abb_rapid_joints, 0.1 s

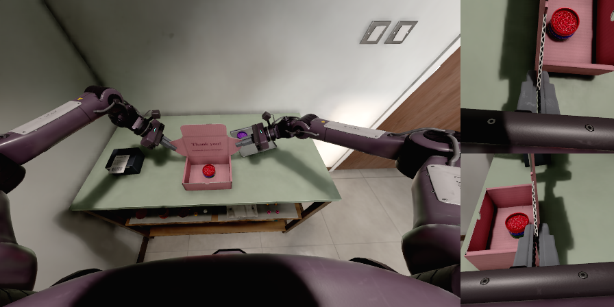R joints 81 44 -106 79 -15 46 58, 569 -52 157, 0 92 -40, 100 0 -1, 4. L joints 82 50 -88 72 -70 29 25, 568 228 146, 0 -57 -82, -100 -1 0, 2. Torso joints 759. Base. Head -2 52. Camera 133 -2 652, 61 -2 -79, -3 -100 0
T_ROB_R: MoveAbsJ [80.7,43.7,-106.4,78.9,-15.2,46.4,58.3], vmax, fine, tool0;
T_ROB_R: g_MoveTo 4.3;
T_ROB_L: MoveAbsJ [82.2,50.2,-88.4,71.6,-70.3,29.1,24.7], vmax, fine, tool0;
T_ROB_L: g_MoveTo 1.9;
Set_torso [758.8];
Set_base [0.0,0.0,0.0];
Set_head [-1.9,52.1];

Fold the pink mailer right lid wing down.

T_ROB_R: MoveAbsJ [79.6,47.1,-105.0,84.5,-13.9,39.8,59.3], vmax, fine, tool0;
T_ROB_R: g_MoveTo 7.2;
T_ROB_L: MoveAbsJ [79.9,54.0,-85.7,77.4,-67.2,25.7,30.4], vmax, fine, tool0;
T_ROB_L: g_MoveTo 0.0;
